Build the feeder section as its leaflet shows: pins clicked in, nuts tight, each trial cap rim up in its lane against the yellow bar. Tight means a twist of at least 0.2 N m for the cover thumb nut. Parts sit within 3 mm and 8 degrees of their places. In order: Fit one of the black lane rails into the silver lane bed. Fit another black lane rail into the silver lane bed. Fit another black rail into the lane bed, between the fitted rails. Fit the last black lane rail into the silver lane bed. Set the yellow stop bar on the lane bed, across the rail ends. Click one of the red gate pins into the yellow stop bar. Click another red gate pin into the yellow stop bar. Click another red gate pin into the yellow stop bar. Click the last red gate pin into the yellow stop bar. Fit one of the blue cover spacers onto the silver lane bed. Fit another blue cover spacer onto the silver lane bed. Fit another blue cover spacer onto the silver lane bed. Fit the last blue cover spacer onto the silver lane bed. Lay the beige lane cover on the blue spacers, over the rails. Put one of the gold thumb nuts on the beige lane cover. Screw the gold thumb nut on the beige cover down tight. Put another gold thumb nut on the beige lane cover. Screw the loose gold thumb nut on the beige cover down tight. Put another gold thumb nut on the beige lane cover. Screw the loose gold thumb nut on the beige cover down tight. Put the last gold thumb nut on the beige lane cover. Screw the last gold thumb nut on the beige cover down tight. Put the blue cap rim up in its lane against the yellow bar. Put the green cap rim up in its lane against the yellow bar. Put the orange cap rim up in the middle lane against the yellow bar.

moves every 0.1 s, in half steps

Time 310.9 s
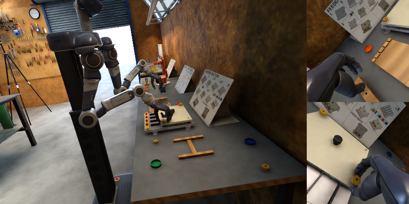C519 R500614483500600500599500512032t515524624i523571625m507571625r490541566l478539559e402585458 L495596611500600500404500529027t515474624i524432626m506432625r490459566l479461559e422587582

R499498497501466498500
R498500499501466498500r500500501
R498500499500466500500i500501500
R498500499500466500500
R498500499500466500500
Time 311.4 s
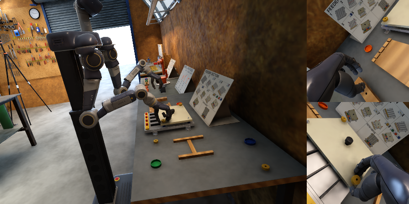C519 R500614483500600500590500543036t515521624i524572625m507572625r490540566l479539559e404586459 L495596611500600500404500529027t515474624i524432626m506432625r490459566l479461559e422587582

R498498499500466500500
R498500499500466500500
R498500499500466500500
R497500498500468500500
R498498499500470500500
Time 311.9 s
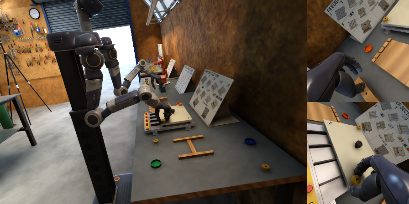C519 R499614483500600501572499569036t515521624i524572625m507572625r490540566l479539559e410587463 L495596611500600500404500529027t515474624i524432626m506432625r490459566l479461559e422587582

R498498499500480500500
hold
hold
Rt500504500i500497500m500496500
Ri500496500
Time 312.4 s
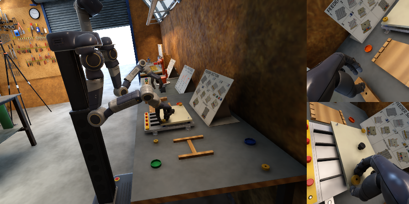C519 R499614483500600501566499575032t515523624i524571625m507570625r490540566l479539559e412588465 L495596611500600500404500529027t515474624i524432626m506432625r490459566l479461559e422587582

Rt500504500i500496500m500496500
Rt500504500i500496500m500496500
Ri500496500m500496500
Rt500503500i500496500m500496500
Rt500503500i500496500m500496500
Rt500499500i500496500m500496500
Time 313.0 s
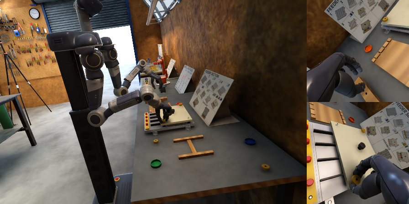C519 R500614483500600501566499575021t515527624i524563626m507563625r490540566l479539559e412588465 L495596611500600500404500529027t515474624i524432626m506432625r490459566l479461559e422587582

Rt500501500i499500500m499500500
Rt501512497i499495498m499496498r500500498l500500499
Rt502524492i498490496m499491495r500500497l500500498
Rt503530488i498486495m500486494r500500497l501500497
Rr500500497
Ri498485495r500500497l501501497
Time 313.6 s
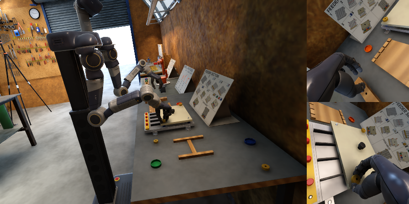C519 R499614483500600501566499575016t515531624i524563625m506562624r490540562l479539556e412588465 L495596610500600500404500529027t515474624i524432626m506432625r490459566l479461559e422587582

R498498499500502500500t504528489r500500497
R498500499500512500500r500500497l500500498
R497500501500522500500r500501497l500500498
R497498501500526500500
R498500499500528500500
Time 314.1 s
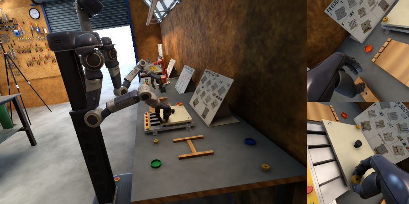C519 R499614483500600501577500563016t512531624i524561625m507562625r490541558l479540553e409587463 L495596611500600500404500529027t515474624i524432626m506432625r490459566l479461559e422587582

R500500500500528500500t507528488i497487495r500501498l500501499
R498498499500528500500
R498498499501530498500t510528489m498486494l500501499
R501498498500534500500m498485493r499501499l500501499
R501498498500536500500
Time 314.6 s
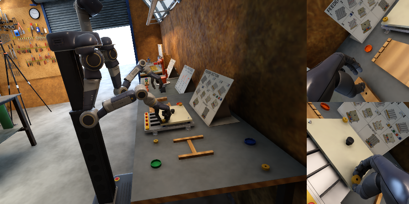C519 R499614483500600501592500539016t511531623i524561625m505562625r490542556l478542551e404586459 L495596611500600500404500529027t515474624i524432626m506432625r490459566l479461559e422587582

R500498500500534500500t511529488r500501499
R498498499500532500500
R498498499500530500500
R500498500500530500500
R500498500500530500500
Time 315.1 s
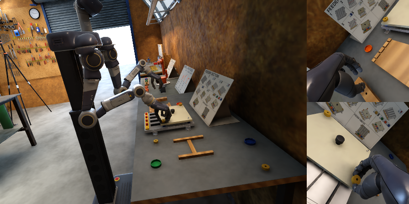C519 R499614484500600500599500511016t511530623i524561624m505562625r490543556l478542551e402585457 L495596611500600500404500529027t515474624i524432626m506432625r490459566l479461559e422587582

R501498498501530498500t513529488
R499498497501530498500
R499498497500520500500
Rt505528488i498490496
R499498495
hold
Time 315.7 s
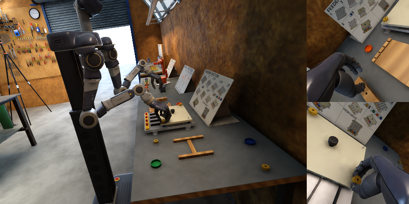C519 R500614484500600501600500495015t517531624i524559624m505563625r490543556l478542551e403585457 L495596611500600500404500529027t515474624i524432626m506432625r490459566l479461559e422587582

R498500499500500500500
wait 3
Rt504524491i498492497m500486494
Rt502510497i499497499m500494498
R498498496t500499500i500501500m500501500
Rt500498500i500502500m500502500
Rt501498500i500503500m500503500
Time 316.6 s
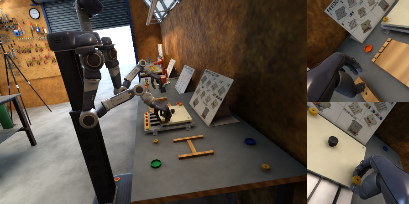C519 R500614484500600501600500495020t516528624i523561624m505565625r490543556l478542551e403585457 L495596611500600500404500529027t515474624i524432626m506432625r490459566l479461559e422587582

Rt501497500i500503500m500503500
R498500499t500491500i500510501m500508500r500500503l500499503
Rt499493500i500510501m501506500r500499504
Rm501504500r500498507l501498506
hold
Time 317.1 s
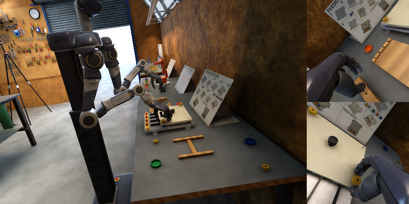C519 R500614484500600501600500495037t516521624i523572625m506573625r490541562l479540556e403585457 L495596611500600500404500529027t515474624i524432626m506432625r490459566l479461559e422587582

Rt499499501r500500503l500500503
Rr500500502l500500502
Rr500500502
hold
Rr500499501l500500501
Rt500502500
R499498497500490500500i500499500r500500501
R499498495500476500500
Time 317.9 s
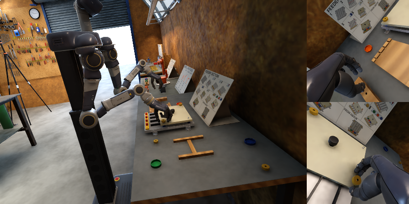C519 R500614484500600501600500498037t515521625i523573625m506573625r490540566l478539559e403585457 L495596611500600500404500529027t515474624i524432626m506432625r490459566l479461559e422587582

R498500496500468500500
R497500498498466499500
R499498497498466499500
R499498497500466500500
R498500499500466500500
